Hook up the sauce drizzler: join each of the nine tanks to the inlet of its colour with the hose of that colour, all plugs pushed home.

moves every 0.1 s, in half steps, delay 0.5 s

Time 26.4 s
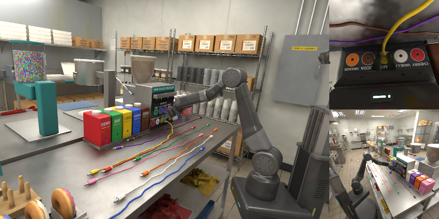C514 R505605581442570542441500420016e587516495

R495496503503500501500
R501498497503500501500
R501498497501500502500
hold
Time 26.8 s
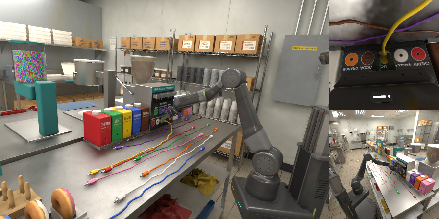C514 R505605581443570542441499420016e587516495

hold
R502498499500500500510
hold
hold
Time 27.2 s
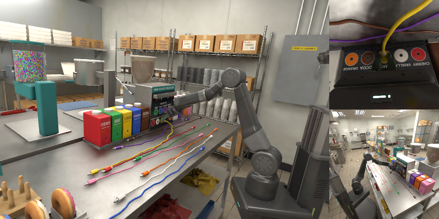C514 R505605581443571542441500420016e588515495

hold
hold
hold
R504494496
R514484488
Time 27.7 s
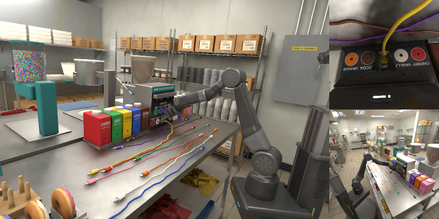C514 R505605581443571542441500420016e588515495

R525472483500502500500
R538468481500512500500
R547472486500524500500
R548484494500532500500
R547496499500538500500
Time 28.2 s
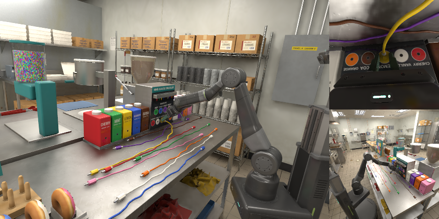C514 R505605581443571542441500420026e589514494

R546500502500544500500
R551500504500548500500
R554498505503550501500
R556498506503552501500
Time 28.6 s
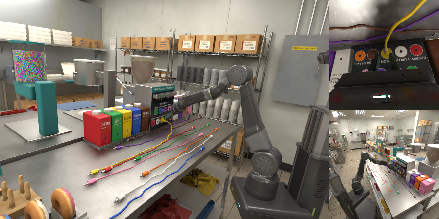C514 R513599578447571547433500426026e594511489

R556498506501552502500
R555500504500552500500
R555502504500552500500
R555500504500550500500
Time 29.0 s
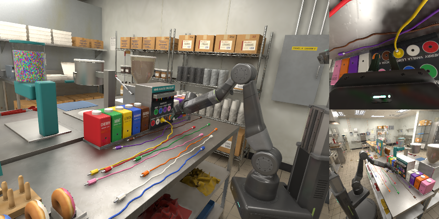C514 R523599579465571561413500451026e596509486

R556500501500550500500
R556502501500552500500
R555502502500552500500
R556500501500550500500
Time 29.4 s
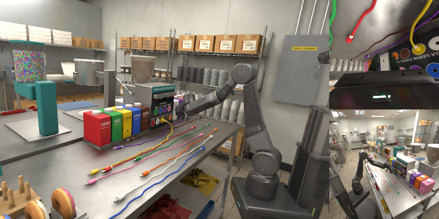C514 R535599580491571570401500488026e596509486

R551500499499546498500
R542500499499538498500
R527500500502524499500
R513498500502510499500
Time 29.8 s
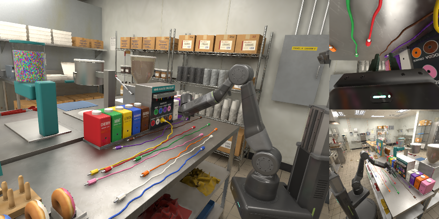C514 R548600581519571568404500527026e593511488

R504498498500502500500
hold
hold
R502512499
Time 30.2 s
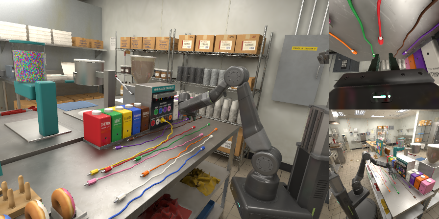C514 R558600581541571557418500558026e590513491

R505534502
R507550505500502500500
R506556504
R505550502
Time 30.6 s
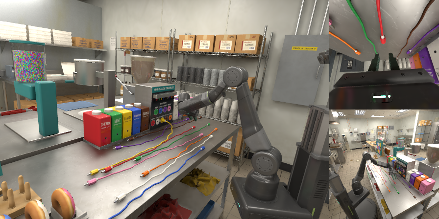C514 R560601582544571556421500562026e589514492

R504536500
R504520498
hold
hold
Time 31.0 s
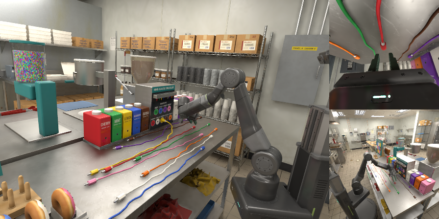C514 R561609583544571555422500562026e587516495

R502498499500500500473
hold
hold
hold
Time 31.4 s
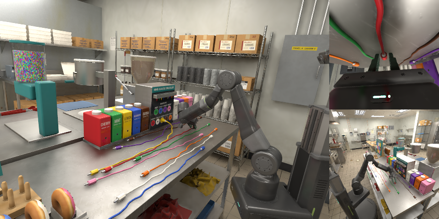C514 R561616583544571555422500562026e584519498

hold
hold
hold
hold
R501470497
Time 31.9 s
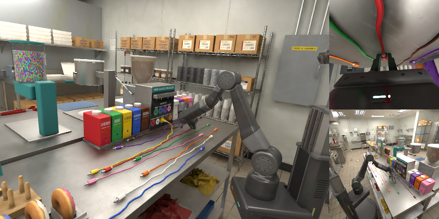C514 R561616583544571555422500562016e584519498

R497440495500496500500
R488416490501488502500
R478404486500478500500
R466406481500466500500
R456418475500458500500
R453440472500454500500
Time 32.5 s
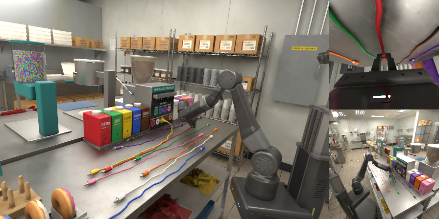C514 R561610583543571556421500561016e586516496

R450464471500454500500
R447482470501452502500
R445494469501452502500
R447498468500452500500
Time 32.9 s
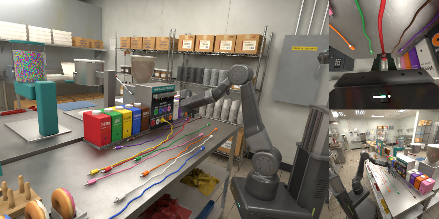C514 R553590579529571564409500540016e596509485

R447500468500452500500
R444500467500452500500
R443502466500452500500
R440508465499452503500
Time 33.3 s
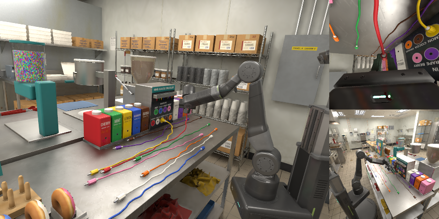C514 R543586574507571570400500509016e601506479

R439516463498452501500
R437524462500452500500
R433532459500454500500
R430542458500456500500
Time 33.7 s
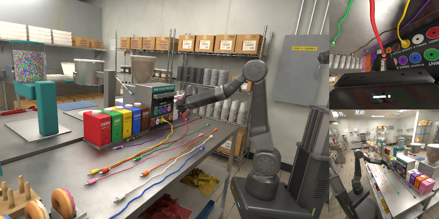C514 R530586567481571568404501473016e605504476

R430548461500460500500
R439552476498470501500
R451552491498482501500
R467544501500492500500
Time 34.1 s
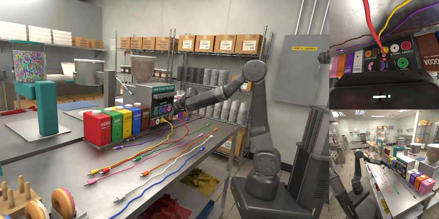C514 R514591558455571555423501437016e602505476

R479532508
R492516506
hold
R504498498
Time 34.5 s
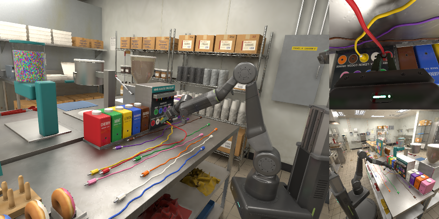C514 R502601553444571544438500421016e595508479

hold
hold
hold
R494494505501498502500
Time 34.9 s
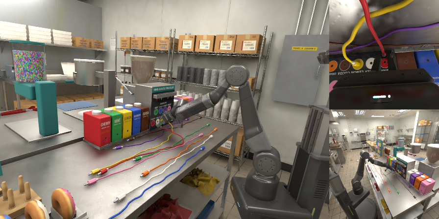C514 R497608554444571542440500420016e588512482

R484490512
R480490514500498500500
R480492514
R481494516
R481496516501500502500
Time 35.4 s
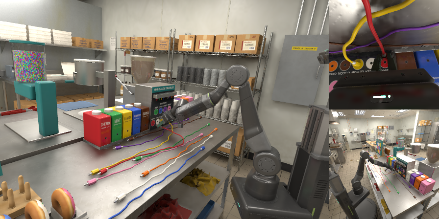C514 R497607554443570542440500420016e587512483

R479498517503500505500
R472498520505500506500
R470496521505500506500
R466496526
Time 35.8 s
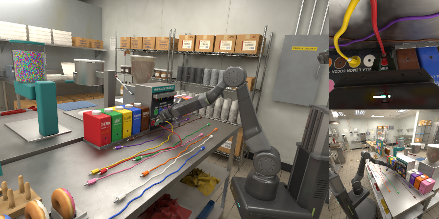C514 R492606558443570542441500419016e585513484

R469496524505500506500
R474496520
R480498514504498507500
R488498508503498505500
